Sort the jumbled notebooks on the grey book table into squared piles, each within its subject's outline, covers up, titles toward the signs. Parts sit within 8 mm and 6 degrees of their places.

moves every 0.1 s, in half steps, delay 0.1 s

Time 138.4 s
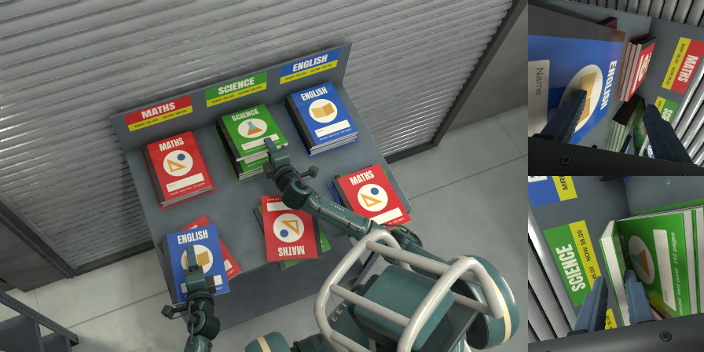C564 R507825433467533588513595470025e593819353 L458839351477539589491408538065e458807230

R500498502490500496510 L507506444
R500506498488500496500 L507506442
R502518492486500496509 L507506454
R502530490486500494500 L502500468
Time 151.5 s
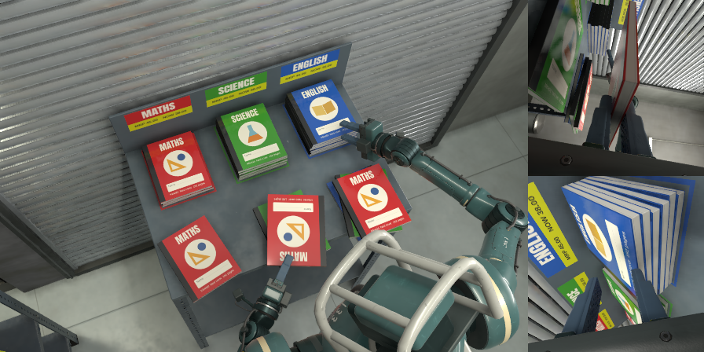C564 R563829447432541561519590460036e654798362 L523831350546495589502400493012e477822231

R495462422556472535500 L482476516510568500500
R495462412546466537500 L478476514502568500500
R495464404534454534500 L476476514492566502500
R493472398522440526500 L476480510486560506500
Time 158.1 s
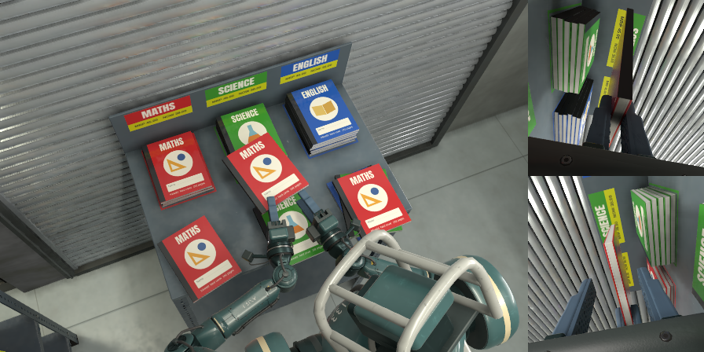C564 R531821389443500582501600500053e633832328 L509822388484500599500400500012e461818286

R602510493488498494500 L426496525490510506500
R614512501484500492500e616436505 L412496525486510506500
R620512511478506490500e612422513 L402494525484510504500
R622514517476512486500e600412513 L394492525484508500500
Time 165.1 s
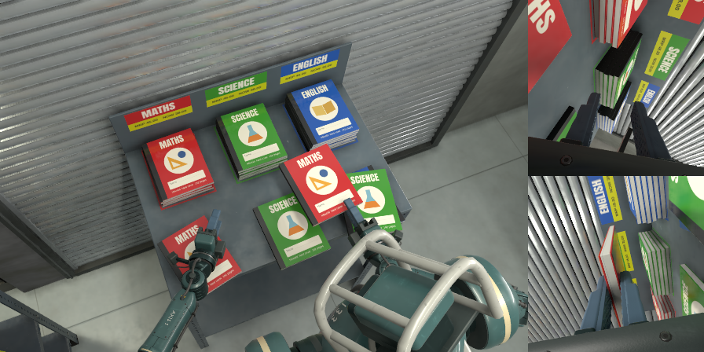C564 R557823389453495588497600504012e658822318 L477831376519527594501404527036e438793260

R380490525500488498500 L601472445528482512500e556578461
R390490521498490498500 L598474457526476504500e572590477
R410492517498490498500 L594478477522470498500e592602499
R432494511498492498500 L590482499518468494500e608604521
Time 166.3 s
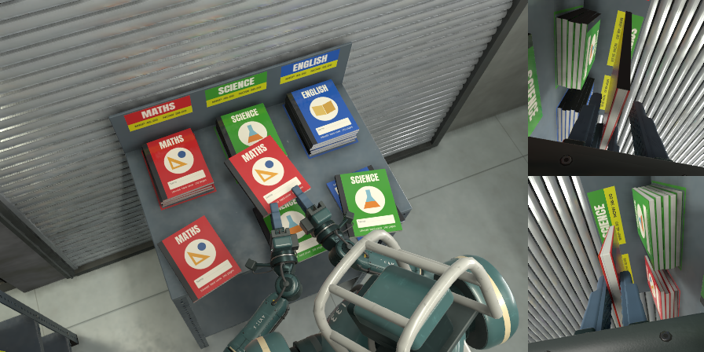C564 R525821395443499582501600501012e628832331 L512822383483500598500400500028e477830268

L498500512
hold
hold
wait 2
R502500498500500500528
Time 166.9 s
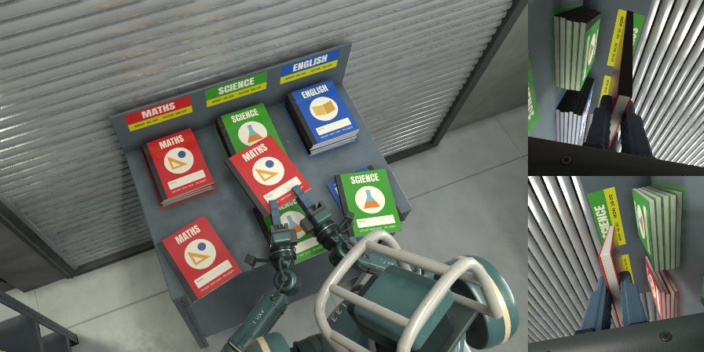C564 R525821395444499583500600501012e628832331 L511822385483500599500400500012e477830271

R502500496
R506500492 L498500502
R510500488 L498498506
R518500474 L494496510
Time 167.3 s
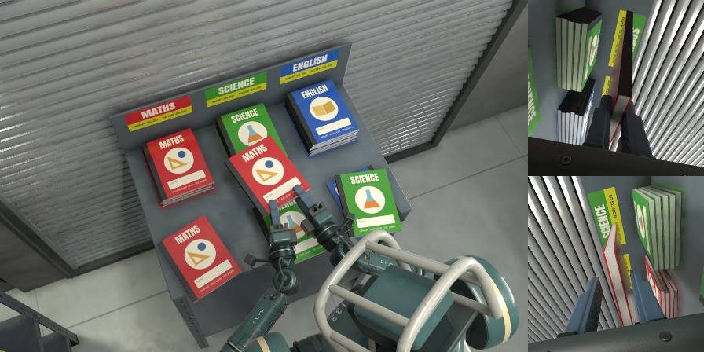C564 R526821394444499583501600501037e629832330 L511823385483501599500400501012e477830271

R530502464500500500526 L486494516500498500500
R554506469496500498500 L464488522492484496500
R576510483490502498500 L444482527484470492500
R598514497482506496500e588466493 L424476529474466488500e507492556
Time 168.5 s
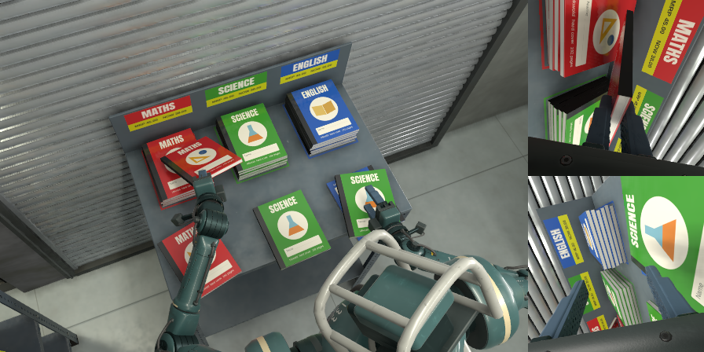C564 R579831396468536588512593466066e668812326 L462813400485553584481416550012e456813288

L410524509526524494500e465478450
L424536505530514500500e484492460
L442538505530504504500
L468530504520500504500
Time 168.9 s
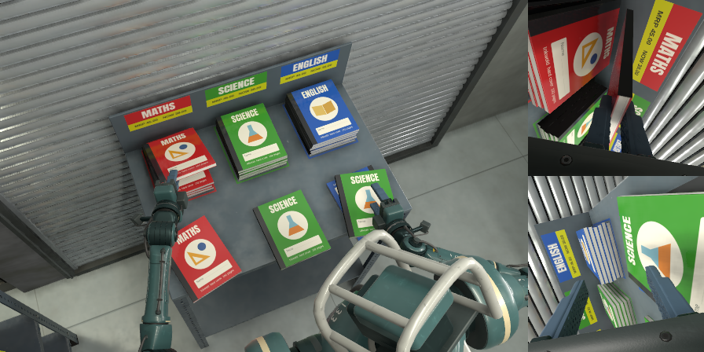C564 R582833397472538588513592464066e669811327 L444818402501537593485408537012e448807278

R500502500
L500500500
hold
R498502502 L502502500
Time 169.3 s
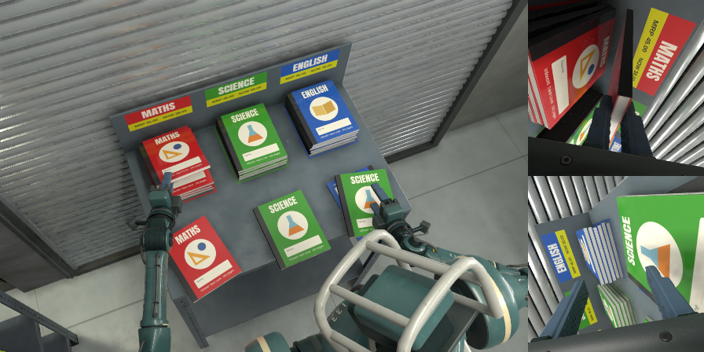C564 R582833397472538588512592464066e669811327 L441821403500532595487406532012e448807276

R494514512498500502500 L500516506502502498500
R492526520 L498530510502504496500
R494526516 L498528508
R498520502 L498516504500500500512
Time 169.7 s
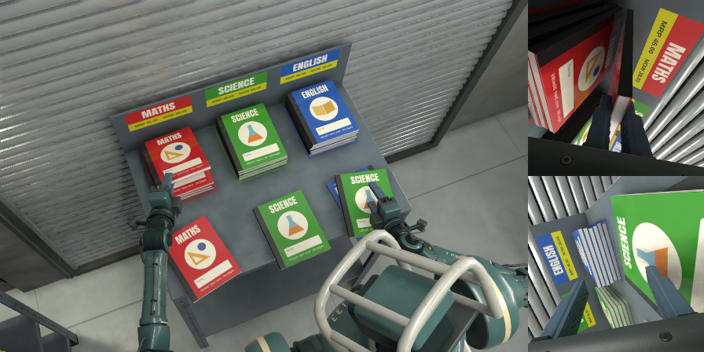C564 R581837400472539588512592463066e667812327 L441825404502532595486406532012e448806277

R506510486 L502504502500500500500
R512504474 L500500500498500498511
R518504458 L500500500494500496500
R521504448 L500500500490500496510
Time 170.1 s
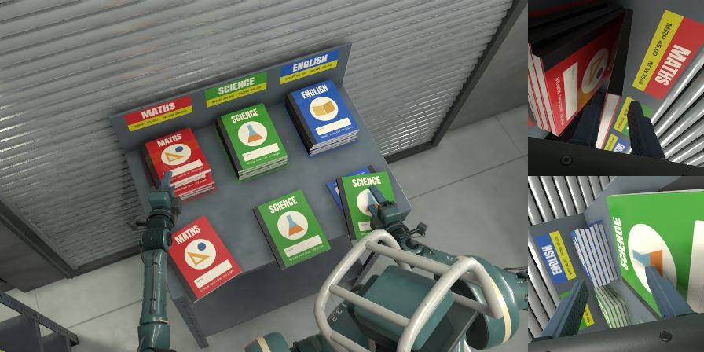C564 R582838397472538588512592464065e668812325 L441826404503533594485407533028e448806278

R521504452 L502510496486500496500
R516502464 L504522492486500494509
R510494478 L504532490486500494500
R510484480500500500492 L504534490486500494500
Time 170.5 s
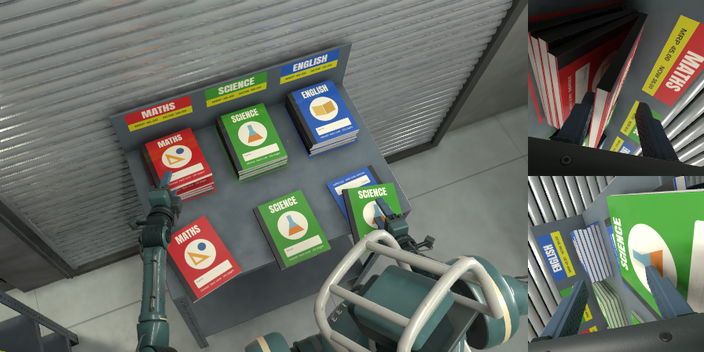C564 R585838388472538588512592463066e672809319 L441830403504542591481411542046e447805279

R527482452512500504500e530468472 L504526492486500494500
R547490419524502508478e543452444 L504516492486500494500
R557504399530502508500e541448432 L506508486486500494500
R553516399532500508482e525460438 L508504480488500496500
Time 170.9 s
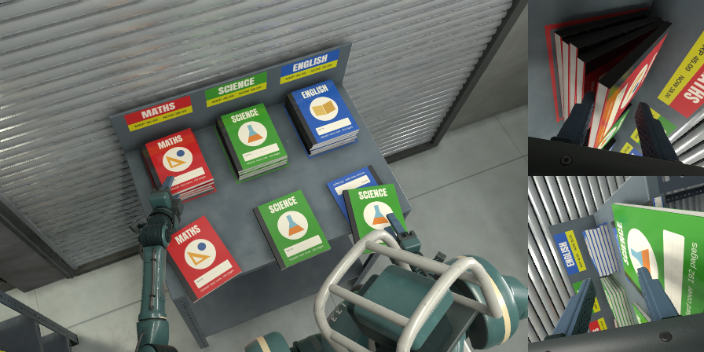C564 R593835376471528592508596474044e678802313 L442835401506551586477417551046e447805280

R541536418532498510500e505490450 L510502478492500496500
R523550450530498510500 L510502480
R508554482522500508500 L500500500
R496546508514500504500 L492500522
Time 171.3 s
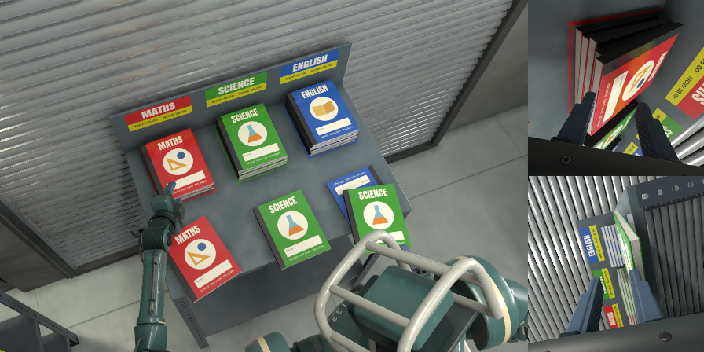C564 R600844361469505595501600495031e680799302 L444835397507554584475420554046e446804277

R490528534 L492500522
R485510548502500500470
R488500542
R492500524
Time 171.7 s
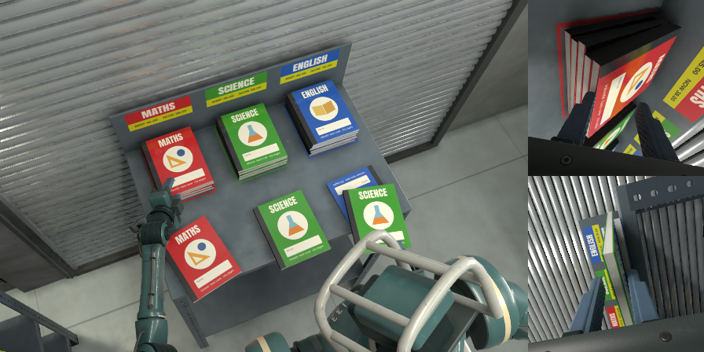C564 R598849368469500595500600500022e675806302 L443835400508555583475420555046e446804280

R496502510
R500500504
R500490502
R500476502
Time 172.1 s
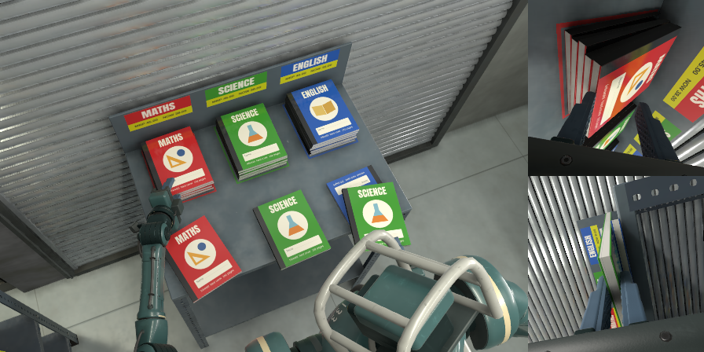C564 R597849370469501595500600499012e675808303 L443835400507554584475420554046e446804280

R498454506
R496436512
R494428520
R492432524
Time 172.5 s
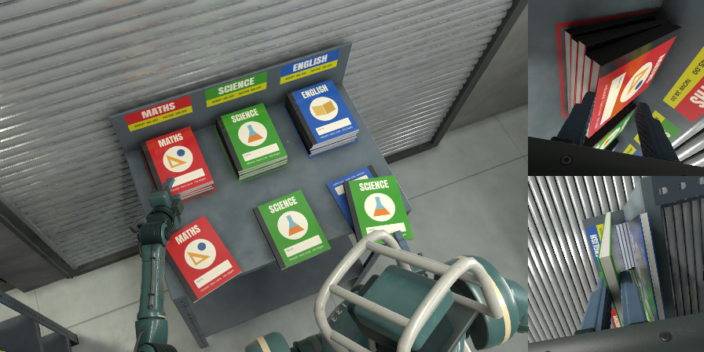C564 R596839372470501595500600499012e677804305 L443835400507554584475420554046e446804280

R494456516
hold
R500498500
hold
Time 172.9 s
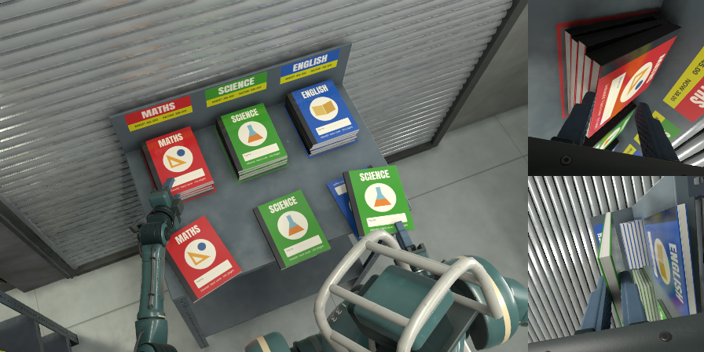C564 R595831375469501595500600499012e679801307 L443835400508554584475420554046e446804280

R498498502 L500500498
R482494512502502504500 L508500482492498506500
R464490526 L518502460482496512500
R444484537500502506500 L527502438476490518500e492498466
R427480547500502506500 L531504424476484522520e496504458
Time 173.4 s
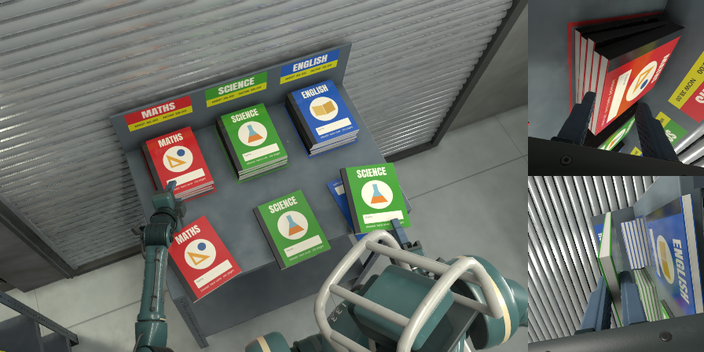C564 R592831378470500596499600500012e676806307 L445835396504560580478422559046e445803278

R415478555500502506500 L533502414486476526500e505514450
R405476561498500506500 L537502408496468528500e513524442
R397474565494498504500e401568553 L539502406508464526500e525534436
R391472569494496502500e395554567 L539502408520464522500
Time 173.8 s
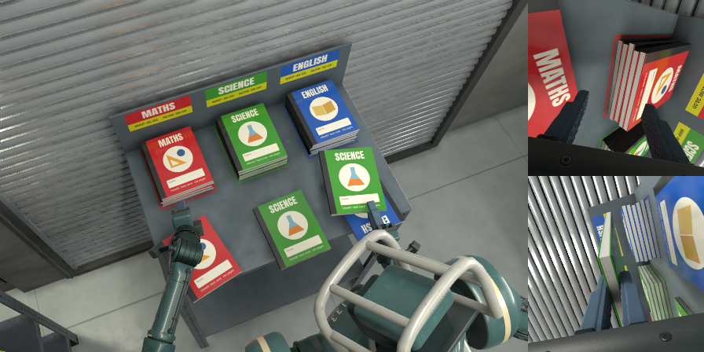C564 R574826390472501596495600498012e660822310 L452835379479567572481426564065e446806267

R385472573492492500500e391540577 L537504410528466516500
R385472573490490498500e391526583 L531504418530470512500
R385474573488488496500e393510589 L523508434528476508500
R387476573486486492500e399492591 L517512454524484506500
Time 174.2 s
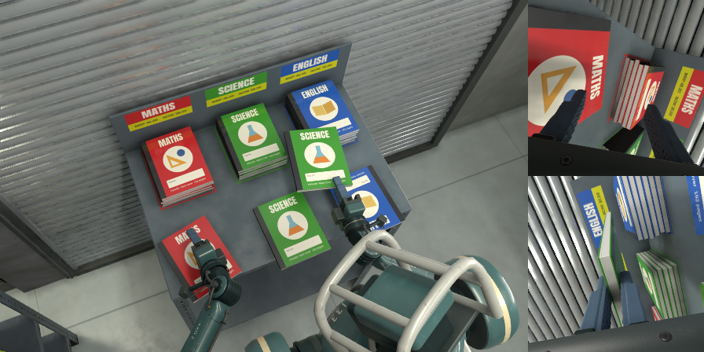C564 R550821405468508594496599490012e637831326 L460835360454549574478413544066e455814251

R391478571486486490500e405478589 L508510474514492504500
R395480567486486492500
R405488559486486492500
R415492555486486492500 L500500502500500500500
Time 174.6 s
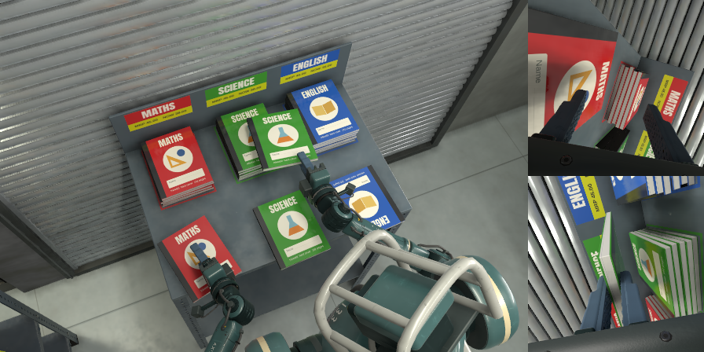C564 R527816420460521589504598479012e616827345 L462837353447539575478408532066e460817244

R431500547488488494500
R446508539490490496500
R470508524
R490502510498498502500
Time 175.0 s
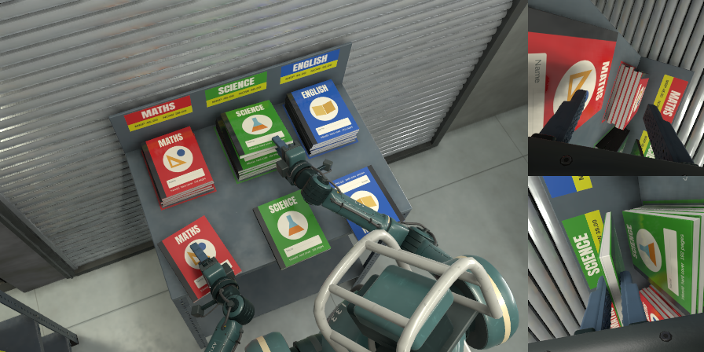C564 R511816431454532583512595470012e603819356 L462837353447539575478408532066e460817244

R502502502
hold
R502502500 L500502500
R498516504 L494512510
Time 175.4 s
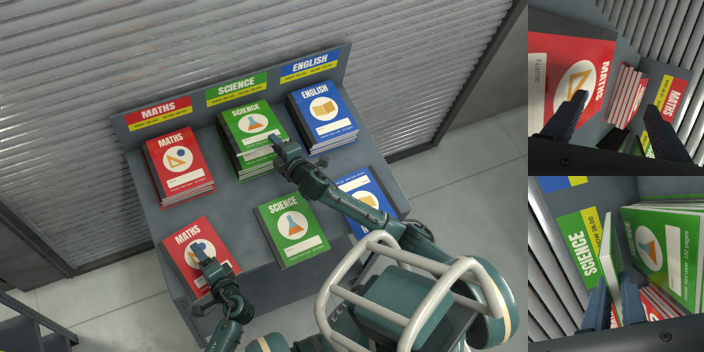C564 R510817432453533582512594469012e602818357 L462837353447539575478408532066e460817244

R496532508500502498500 L488526520
R496530508 L488528518
R498518506500500500512 L496522506
L504510492
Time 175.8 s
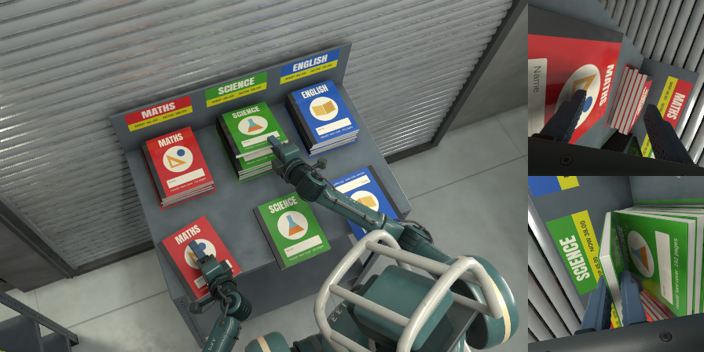C564 R509822433454534582513594469012e601819356 L460842356447540575477408533066e461818246

R500502500500500500512 L508508484500500500500
R500500502494500498500 L508506480
R500500500490500496510 L506506480
R500508498488500494500 L504496484
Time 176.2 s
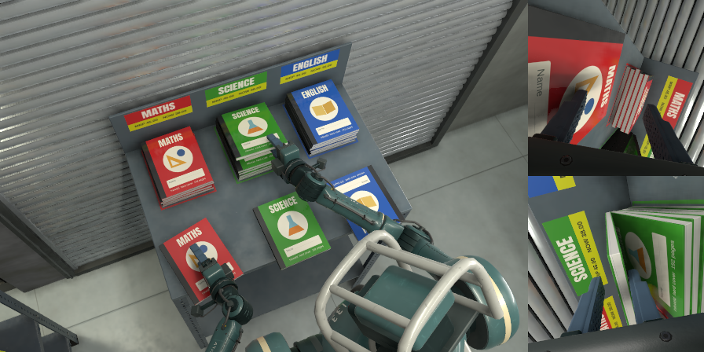C564 R509823434454535581513593467028e601818356 L461842354447538575478408531065e462818243

R502522492486500494509 L506484484500500500492
R504530490484500494500 L519480454510500506500
R504534488484500494500 L533488416520500514483e515472422
R504526488486500496500 L543504394526500520500e523464410
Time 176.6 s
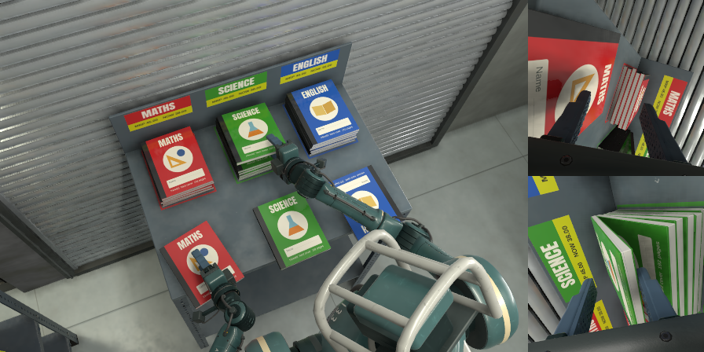C564 R510827433456545577517589458046e600818357 L463840349446536576479407529057e462816238

R504518490486500496500 L543516394528500520482
R506512488486500494500 L535536418528500518500
R506504482488500494500 L523552450526502518500
R508500478 L508554484520502514500
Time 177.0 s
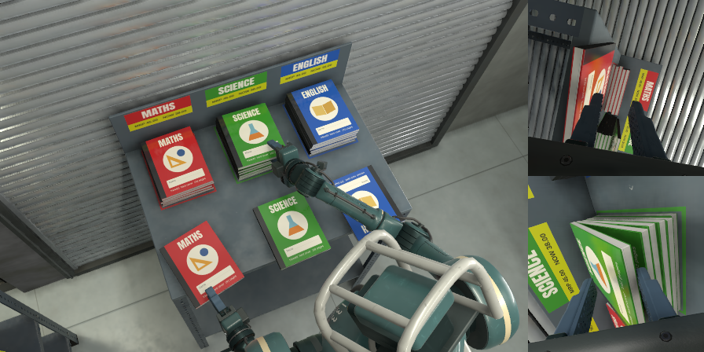C564 R511831430457555572520583449046e600817358 L472843328443513581493401511030e468810222

R508500480 L496548508512502508500
R500502498498500500500 L484528528506500504500
R492502520 L474510538502500502470
R492500522 L476500534
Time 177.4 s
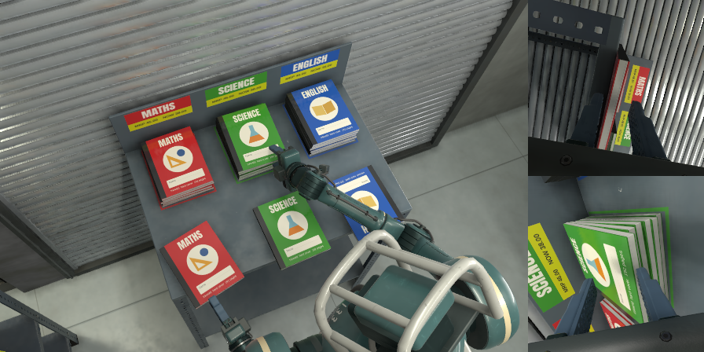C564 R512831427458558570522581446046e601818357 L471853328444500583500400500030e472816225

L486500520
L494502508
hold
L500490500
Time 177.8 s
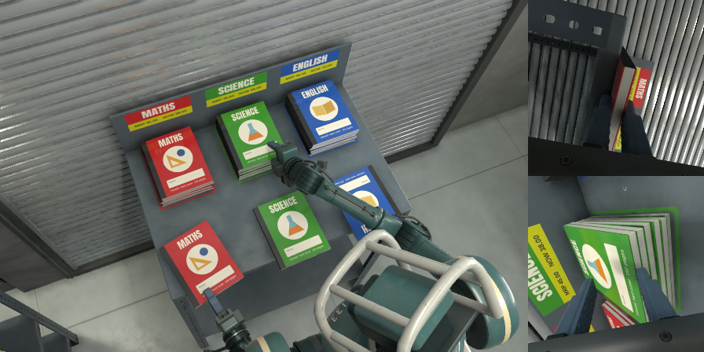C564 R511831430458558570522581446046e599816358 L468853333444500583500400500012e471817228

R500500500 L500476500
L496454506
L492434512
L488428518
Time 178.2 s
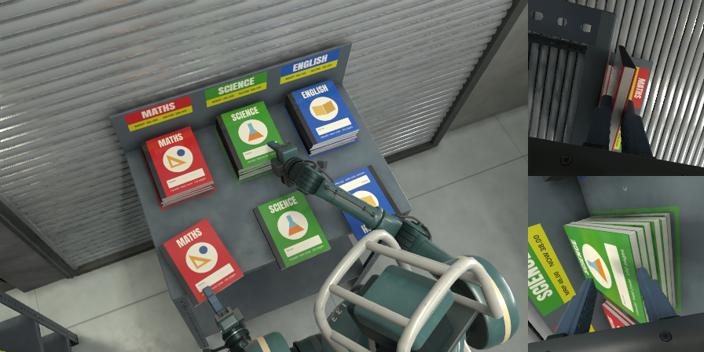C564 R511831430458558570522581446046e599816358 L467848333444501583500400501012e470815227

L486434520e476488506
L490456514e482492508
L496482506
hold
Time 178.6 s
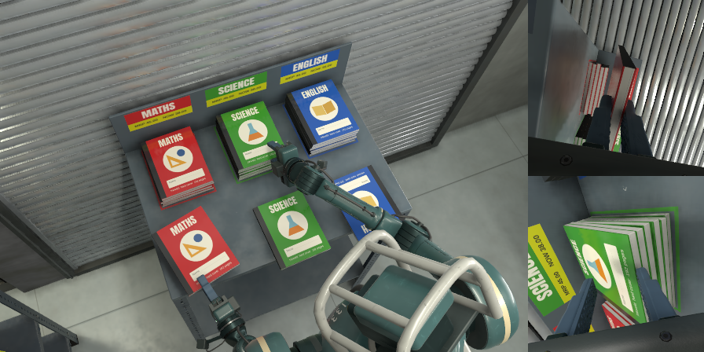C564 R511831430458558570522581446046e599817358 L465836337443501582500400501012e465812227

hold
R518502490506500506484 L492492524498498500500
R538504478510500510500 L483482548496496502500
R556506469514502514500 L477472568494496502500
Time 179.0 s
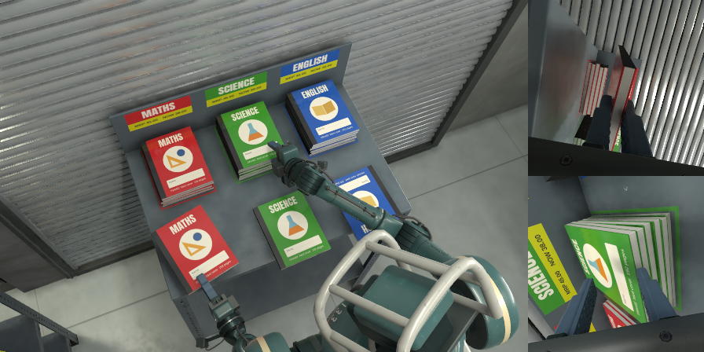C564 R512831429457556571520582447044e601818357 L464835339443501582500400502012e466813228

R568504461518502516500 L471470582492496500500
R581504453520502516500 L467466596488498498500e485526582
R591502447522502514500 L467464602486502498500
R599504439522502510500 L465462608486506496500
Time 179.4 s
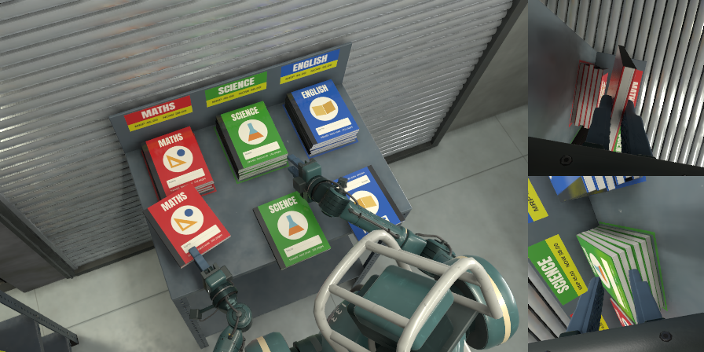C564 R526832420453542577510590457030e619826347 L458829356441508580499400510012e465820242

R605504435524502506500 L463462610484510494500
R611502431524502502500 L463464610484514492500
R613502429522504498500 L465468606486516490500
R615502429522502490500 L467472600488516488500
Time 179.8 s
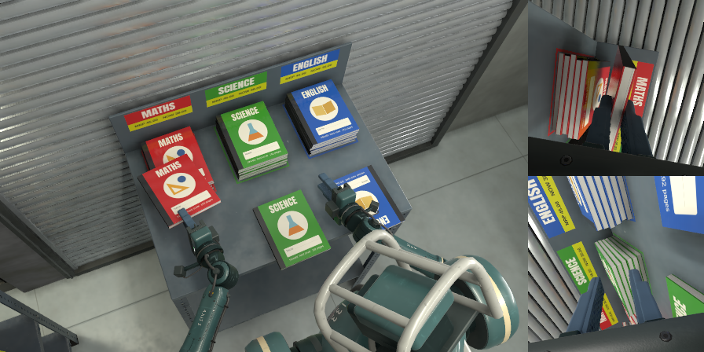C564 R548833406451526583505596473030e643828329 L450822380447521582496403523012e458819263

R613502429522502482500 L469478590492514486500
R611504429520500476500 L473488578496512486500
R607504433518500472500e589422427 L477498560498510488500
R603504437516500468500e583412443 L488502534500506492500
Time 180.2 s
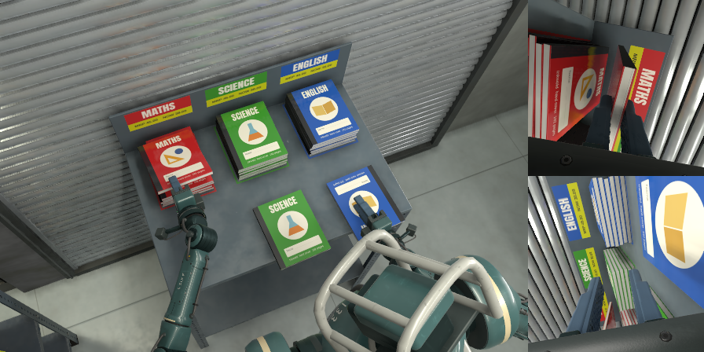C564 R572833390454519587516598487030e664818308 L444818400459532585489405531012e453812280

R597506441514498466500
R585506447514496466500
R575504453512496468500
R560504463510496472500
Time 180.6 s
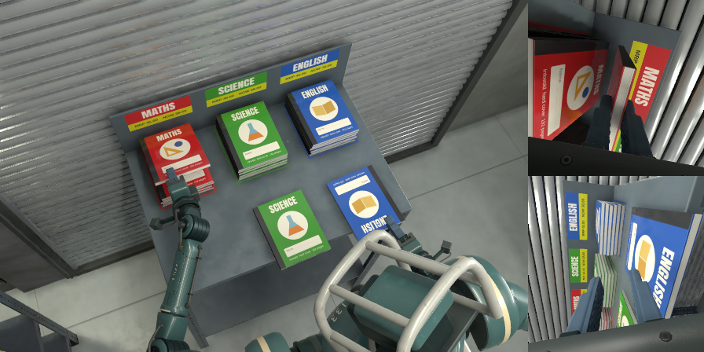C564 R592834377456520587539592499030e680798298 L442818404462534586487406532012e452810283

R546504473508496476500
R528504486506498486500
hold
hold
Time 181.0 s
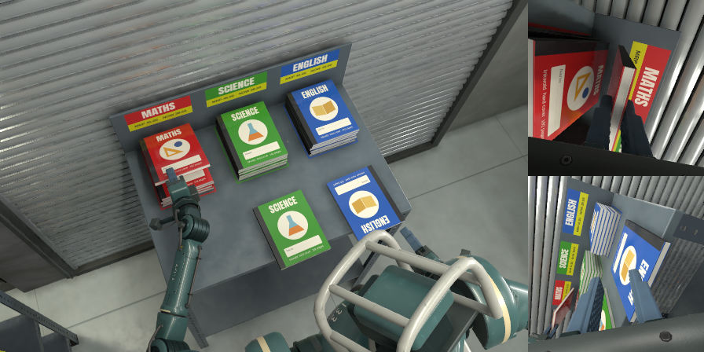C564 R602834371456522587553585505030e686785297 L442818404462534586486406532012e452810283

hold
R500512500500504510500 L496516506500502500500
R500524500500506522500 L494530512
R498534500498506534500 L496528510
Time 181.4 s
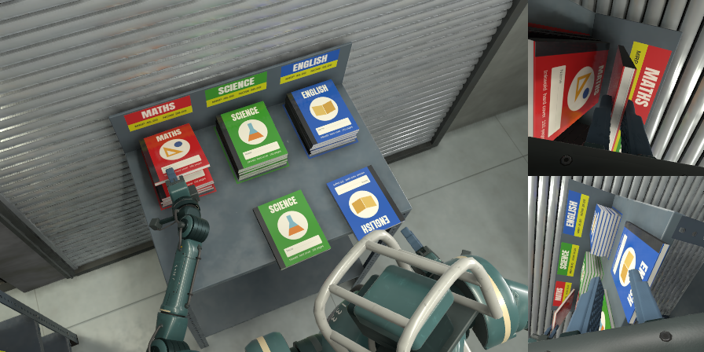C564 R602835371457521588551586505030e686787296 L442819404463535586487406532012e452810284

R498540502498508540500 L500518504500500500512
R496544506497508544500
R492542508497504546500 L500500500500500500514
R490540514498502542500 L500500500494500498500
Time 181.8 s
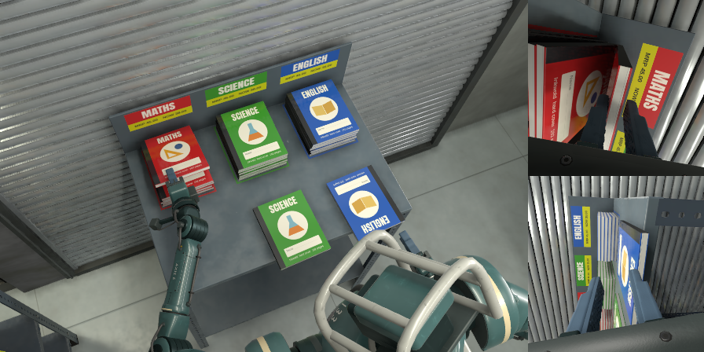C564 R601844371458510590526597502030e681797294 L441824406463535586487406532023e453811284

R488536520498500536500 L500500500490500496510
R484526530498500520500 L502510498488500494500
R482516538498500506500 L502524492486500494509
R479508546 L502532490484500494500
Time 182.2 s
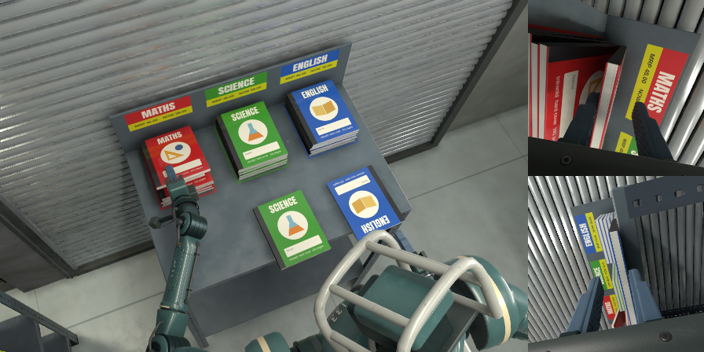C564 R599851376457500590501600500030e675806298 L441824406464541584484409538039e452809286

R479504548500500500470 L502534490486500494500
R484500536 L504526490486500494500
R490500520 L504518490486500494500
L506508486486500496500
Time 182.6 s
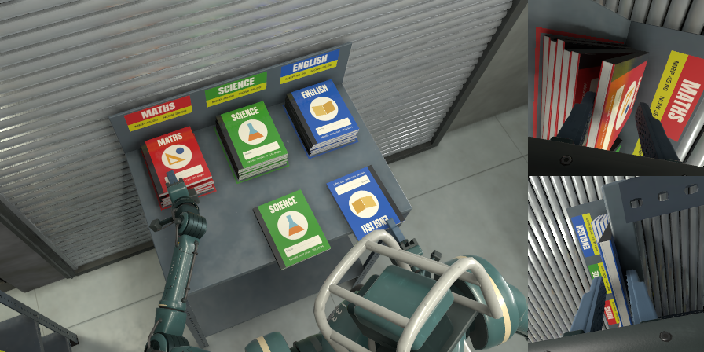C564 R594852385457500590500600500021e671811302 L442831404466552579480414548046e451808286

R500500502 L508506480488500496500
R500490500 L510500478
R498476500 L508500480498500498500
R496450506500500500500 L500498500
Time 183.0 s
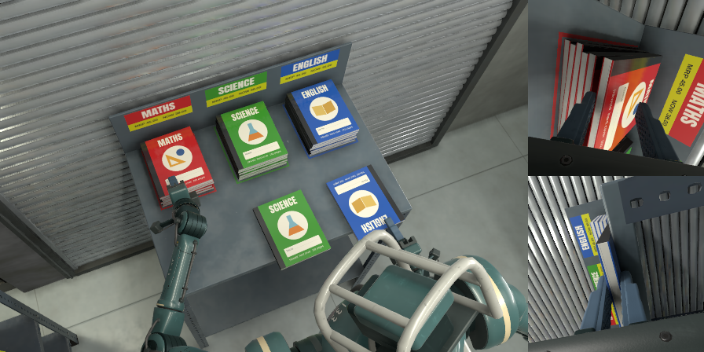C564 R594852386457500590501600500012e671812302 L444833400468559574478419554046e450807285

R494432514 L492500520
R492428522502500502500 L492502522
R490436522 L496502510
R492460514
